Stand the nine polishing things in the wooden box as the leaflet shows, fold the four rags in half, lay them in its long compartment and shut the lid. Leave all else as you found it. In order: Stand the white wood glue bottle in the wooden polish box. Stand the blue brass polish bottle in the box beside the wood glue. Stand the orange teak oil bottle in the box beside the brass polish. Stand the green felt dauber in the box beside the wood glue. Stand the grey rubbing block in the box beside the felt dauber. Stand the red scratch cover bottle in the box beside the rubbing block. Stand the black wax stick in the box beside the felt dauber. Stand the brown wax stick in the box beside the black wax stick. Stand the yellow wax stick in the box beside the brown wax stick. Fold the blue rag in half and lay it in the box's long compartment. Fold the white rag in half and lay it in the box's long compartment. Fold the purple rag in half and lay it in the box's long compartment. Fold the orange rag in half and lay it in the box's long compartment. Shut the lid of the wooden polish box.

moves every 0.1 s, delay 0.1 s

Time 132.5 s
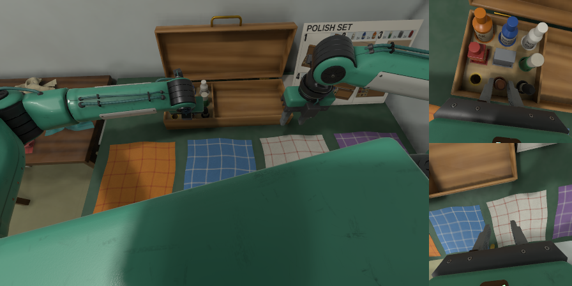C562 R559613331500600501600500505045e647560303 L478639361498590543600500505031e391574308 E485562

L499481499
L499475499
L498468498
L494463497499501500500e495477502
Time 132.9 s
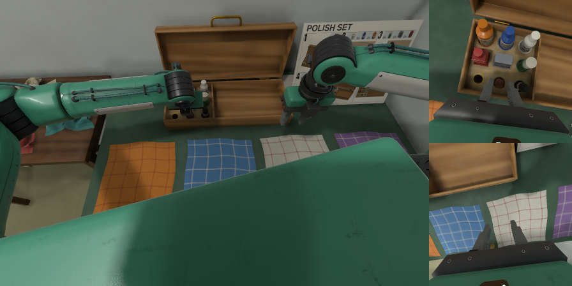C562 R559613331500600501600500505045e647560303 L478630361498590543600500505031e390569309 E485562

L486463494496504501500
L478467490493507501504
L469476486491508501500
L463484484490510501500
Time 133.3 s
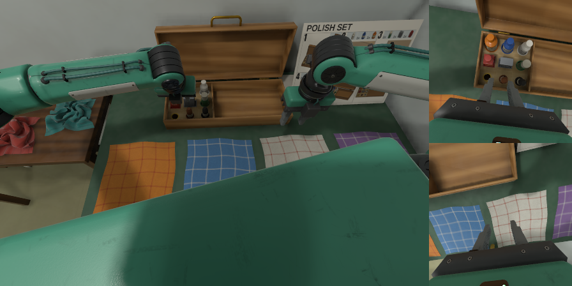C562 R559613331500600501600500505045e647560303 L470615358500593536600501497035e381559305 E485562

L461491483489511501500
L460494483488511501504
L461494483489510501500e474491477
L463494484491509501500e477491478
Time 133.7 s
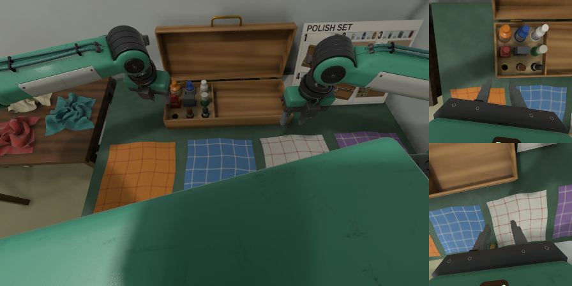C562 R559613331500600501600500505045e648560303 L455611352502598522598501483039e371557297 E485562

L468495486493507501500
L474496489495504501500
L481497492496503501500
L487498495
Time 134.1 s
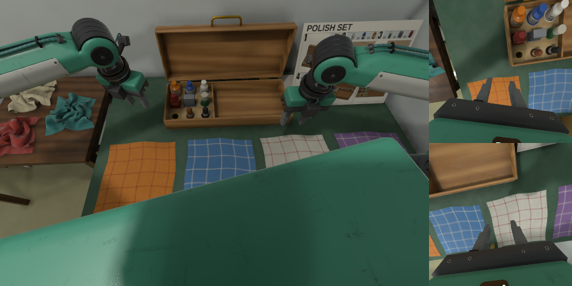C562 R559613331500600501600500505045e648560303 L441609347503599511596500472039e362554288 E485562

L494498497
L498499498
hold
hold
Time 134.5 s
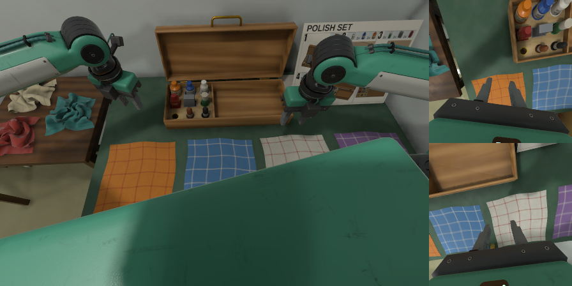C562 R559613331500600501600500505045e648560303 L438609346502600509596500471039e360554286 E485562

E494499
E474495
E444490
E411485
E382480
